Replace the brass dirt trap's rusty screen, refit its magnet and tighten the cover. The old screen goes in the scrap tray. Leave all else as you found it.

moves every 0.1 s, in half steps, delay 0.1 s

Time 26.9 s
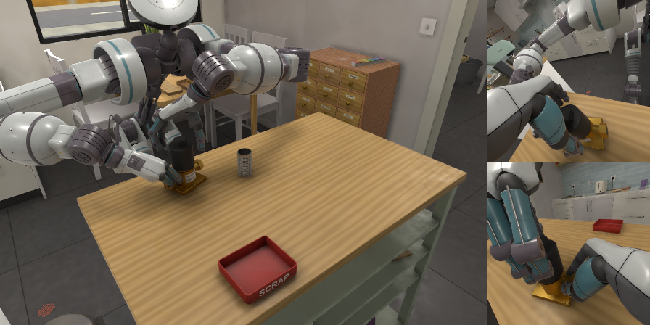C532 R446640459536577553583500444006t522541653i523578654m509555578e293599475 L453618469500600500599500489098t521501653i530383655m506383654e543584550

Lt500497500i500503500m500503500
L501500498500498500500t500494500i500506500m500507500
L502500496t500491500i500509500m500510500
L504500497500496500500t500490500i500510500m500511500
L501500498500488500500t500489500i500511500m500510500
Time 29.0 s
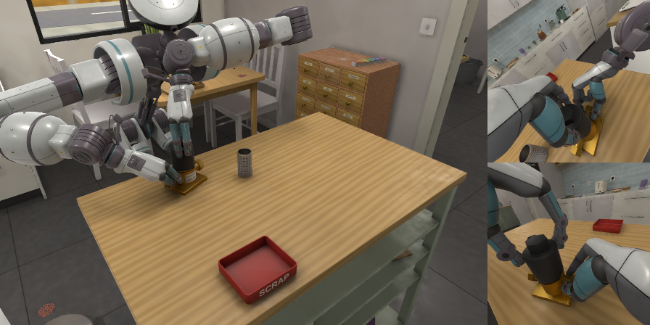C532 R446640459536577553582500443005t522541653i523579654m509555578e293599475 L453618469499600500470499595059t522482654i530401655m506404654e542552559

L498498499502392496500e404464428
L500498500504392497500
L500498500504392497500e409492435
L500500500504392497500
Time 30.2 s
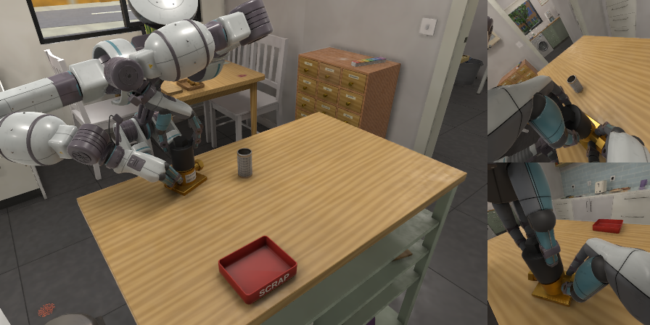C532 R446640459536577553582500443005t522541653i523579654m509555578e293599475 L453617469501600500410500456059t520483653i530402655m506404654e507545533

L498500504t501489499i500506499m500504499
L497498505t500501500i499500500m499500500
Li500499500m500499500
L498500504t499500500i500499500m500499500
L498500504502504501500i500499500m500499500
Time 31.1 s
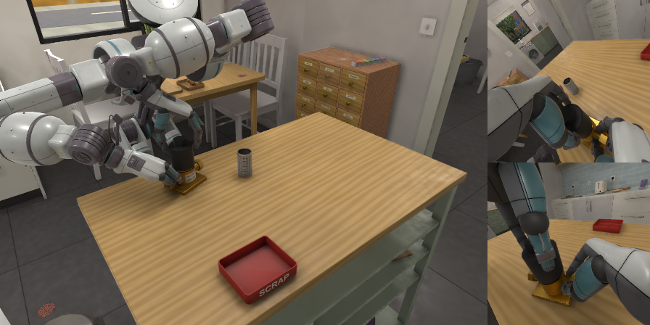C532 R446640459536576553582500443005t522541653i523579654m509555578e293599475 L453617469500600500403500475069t520488654i530397655m505400655e509543535

L500500500498606499500t501508500i500490500m500489500
L501498503497606501500t501508500i500490500m500490500e580496559
L501498503499606502500t500505500i500494500
L502498501499606502500i500499500e594524568
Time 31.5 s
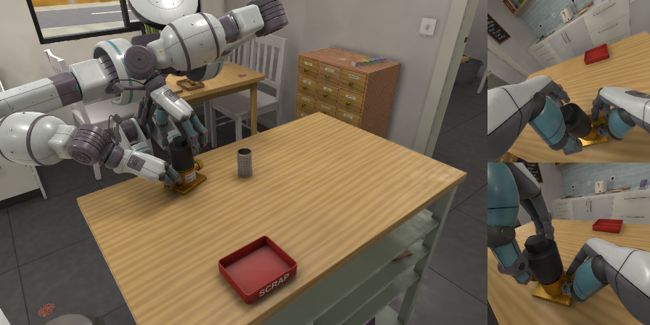C532 R446640459537576553582500443005t522541653i523578654m509555578e293599475 L453617469501600501413500549093t521498653i530384655m505386655e522541545

L502500501498606504500
L502500501498602504500e591550569
L503500499498594504500e575546561
L501498498498586504500e557534552
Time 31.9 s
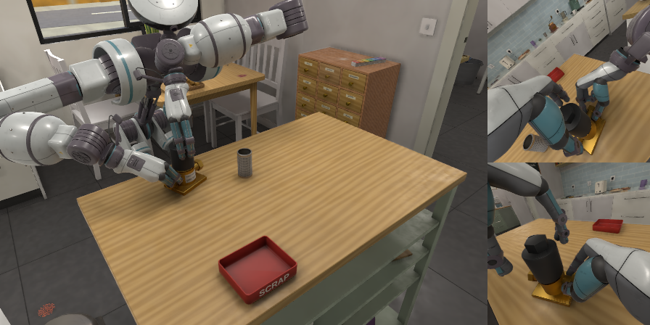C532 R446640459536577553582500443005t522541653i523578654m509555578e293600475 L453617470501600501474499596097t521501653i530383655m505384655e541548559

L501498498498580504500
L503500499498576504500
L503502499500572504500e530562512
L503500499501570503500
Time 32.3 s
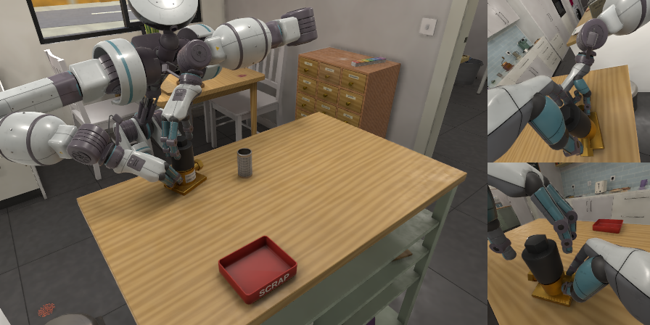C532 R446640459536577553582500443005t522541653i523578654m509555578e293599475 L453617470502600500534500594097t521501653i530383655m505384655e551557567

L501498498501572503500
L499500497501572503500
L501502498501572503500e490572466
L500502500502578501500
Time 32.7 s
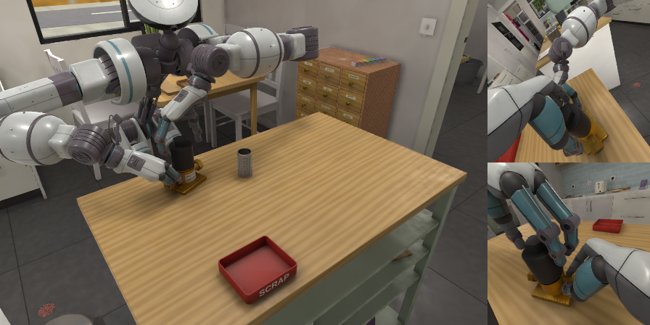C532 R446640459536577553582500443005t522541653i523578654m509555578e293599475 L453617470501600499578500563097t521501653i530383655m505384655e553572565

L498500499502582501500e465556445
L496500498502578501500e458528444
L498500499502568501500e457512448
L498500499502544501500
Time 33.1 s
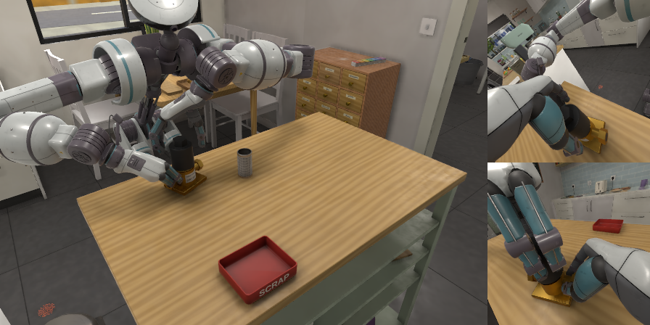C532 R446640459536577553583500444005t522541653i523578654m509555578e293600475 L453617470500600499600500509097t521501653i530383655m505383655e547583555

hold
L500500500503502499500
hold
Lm500501500
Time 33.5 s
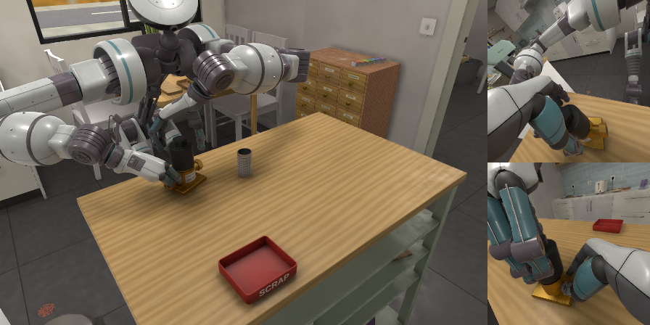C532 R446640459536577553583500444005t522541653i523578654m509555578e293599475 L453617469500600500599500490097t521501653i530383655m505383655e543584550

L500500500t500496500i500503500m500504500
L501500498500498500500t500493500i500507500m500508500
L502500496t500490500i500509500m500510500
L502500496500496500500t500489500i500510500m500511500
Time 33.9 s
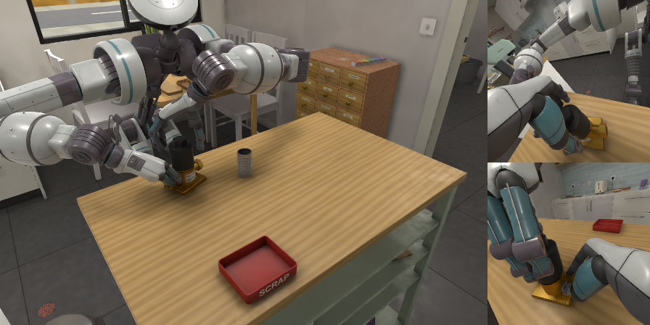C532 R446640459536577553583500444005t522541653i523578654m509555578e293599475 L453617469500600500600500490090t521497653i530387655m505388655e543584550

L501500498500480500500t500489500i500510500m500511500
L500500500500462500500t500490500i500511500m500511500e525480530
L502498501500442500500t500491500i500506500m500510500
L502498501500424500500t500491500i500498500m500500499
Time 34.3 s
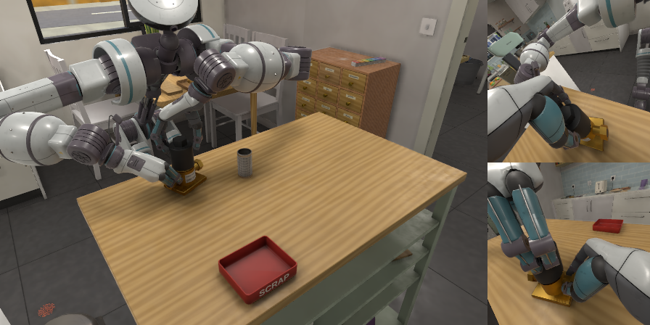C532 R446640459536576553583500444005t522541653i523578654m509555578e293599475 L453617469500600500600500505064t521484653i530398655m506401655e546582553

L504498502499416502500t501491499i499507499m500503499e535432560
L504498502497422501500t501477496i499518497m501509497
L500498500497428501500t502464491i499528495m501516496
L500498500499430502500t502464491
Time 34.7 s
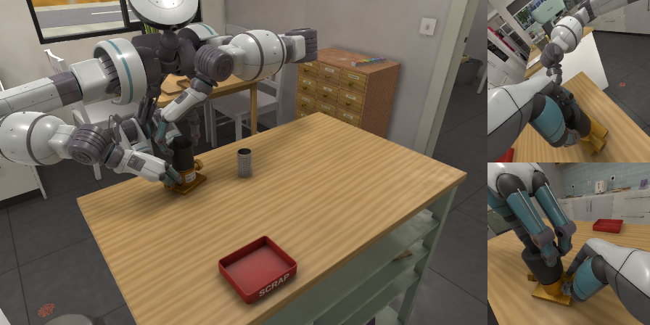C532 R446640459536576553582500443005t522541653i523579654m509555578e293599475 L453617469501600501581499559061t522481653i530399655m506401654e552569564

L500496500500430500500t503461490i499529495m500517497e485410522
L500496500498430499500e478422509
L500496500498428499500e483476489
L500498500501422498500e488528465
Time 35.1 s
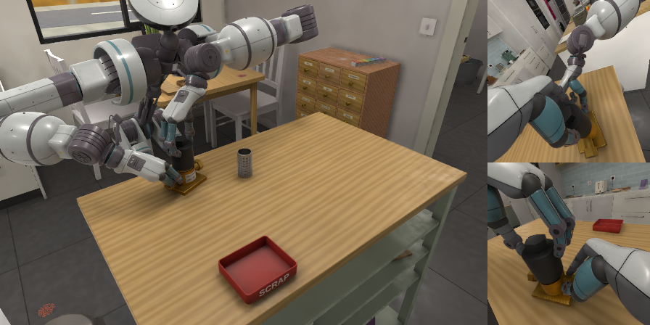C532 R446640459536576553583500443005t522541653i523579654m509555578e293599475 L453618469500600500540500592059t522481653i530401654m505404654e550552569

L502498501503416499500e476536448
L500498500501410498500
L498498499501404498500e430456439
L498498499503400499500
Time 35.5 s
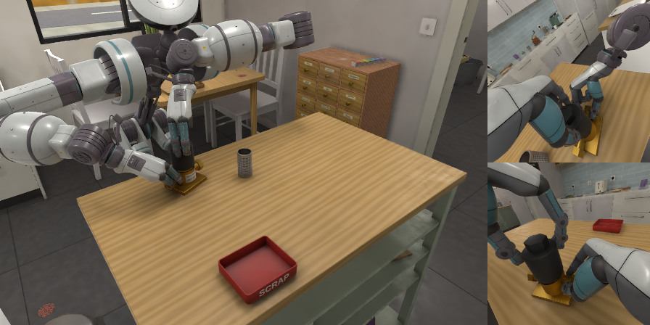C532 R446640459536577553582500443005t522541653i523579654m509555578e293599475 L453617469499600500479500598059t523482653i530401655m505404655e545556560

L498498499503400499500t501459490i500526495m501513497e411460432
L498498499503400499500e403448439
L498498499504396500500e404460442
L498498499504392500500
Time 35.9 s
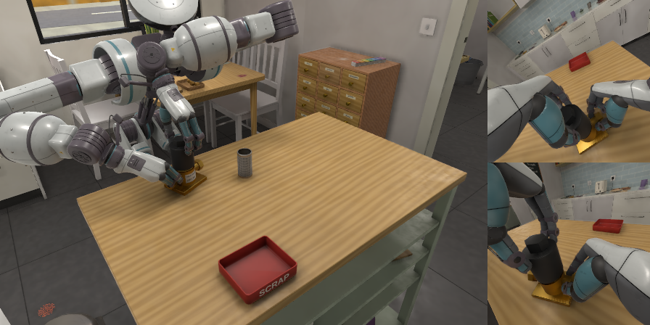C532 R446640459536577553583500443005t522541653i523579654m509555578e293599475 L453617469499600499418500557059t521483653i530402655m506405654e527546546

L500498500504392500500e424510445
L500498500504400500500e438508458
L500498500504418502500e452496474
L500496500503442504500e464484487
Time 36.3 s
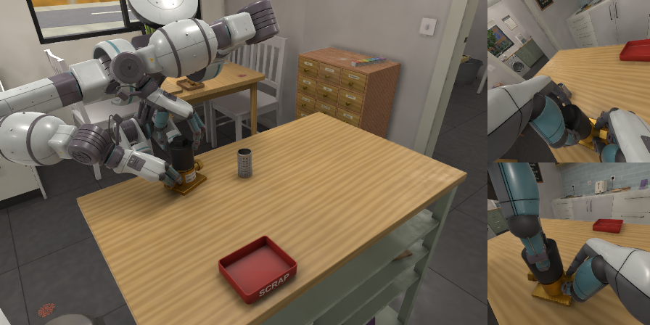C532 R446640459536577553583500444005t522541653i523579654m509555578e293600475 L453617469501600499402501482059t521483653i531402655m506405655e511546535

L502492501503470504500
L502490501501492503500
L502490501
hold
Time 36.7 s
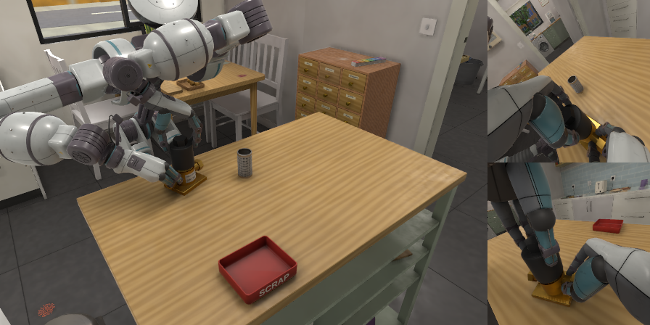C532 R446640459536576553583500444005t522541653i523579654m509555578e293599475 L453617469502600500410501456059t520483653i531402655m506404655e506544533

hold
L499492502t502475496i499516498m500508498
L498496504t500496500i500503500m500502500
L500498504t500501500i500499500m500499500
L500498504
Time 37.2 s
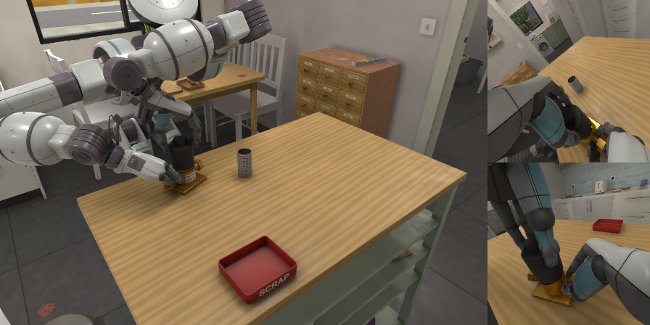C532 R446640459536576553583500443005t522541653i523578654m509555578e293599475 L453617469502600500410501456062t520485654i531402655m506404655e506544533

L498500504t500499500i500499500m500499500
L496500503501504503500i500498500m500498500
L499500502501526503500t499502500i500495500m500496500e510488512
L500502500499554502500t500505499i500492500m500493500
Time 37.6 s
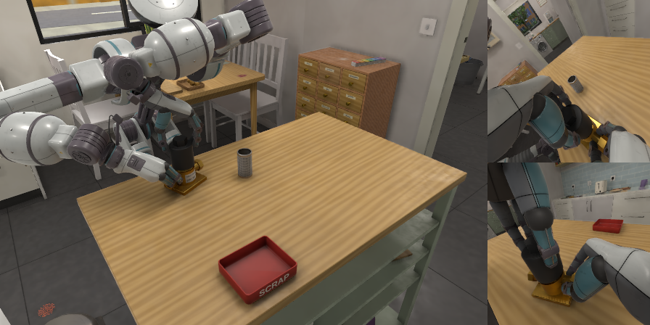C532 R446640459536577553582500443005t522541653i523578654m509555578e293599475 L453617469500600500409500459065t521486654i531400655m506402655e507544534

L500500500498580499500t500507499i499491500m500491500
L500498500498598499500t501508500i499490500m500490500e556486541
L501498503499606502500t501508500i499490500m500489500e570488552
L501498503499606502500t501508500i500491499m500490499
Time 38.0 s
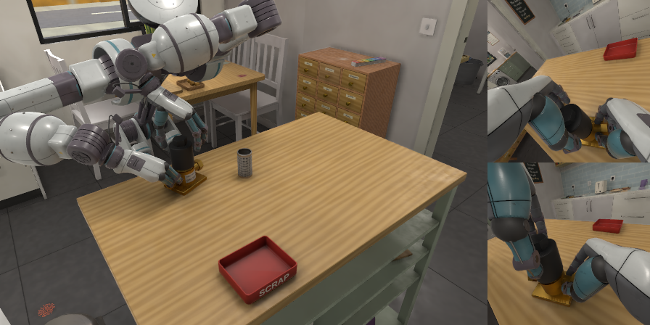C532 R446640459536576553582500443005t522541653i523578654m509555578e293600475 L453617469501600501402500521085t521495653i530388655m506391655e514541540

L502500501497606501500i500495500e589512564
L500500500499606502500i500499500
L502498501498606504500i500502500e596538572
L502500501498602504500
